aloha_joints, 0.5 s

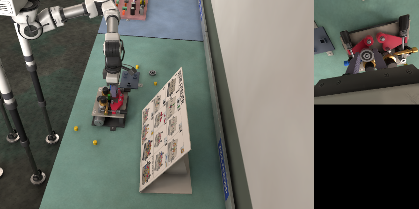R joints -24 102 89 106 78 87 -82, 663 -241 95, 1 0 -100, 1 -100 0, 35. Torso joints 568. Base. Camera 832 -1269 1016, 2 72 -69, 100 4 7
[-0.419, 1.788, 1.554, 1.852, 1.369, 1.522, -1.438, 0.32, 0.568, 0.000, 0.000, 0.000]

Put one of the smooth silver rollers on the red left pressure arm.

[-0.419, 1.778, 1.568, 1.856, 1.381, 1.510, -1.440, 0.27, 0.568, 0.000, 0.000, 0.000]
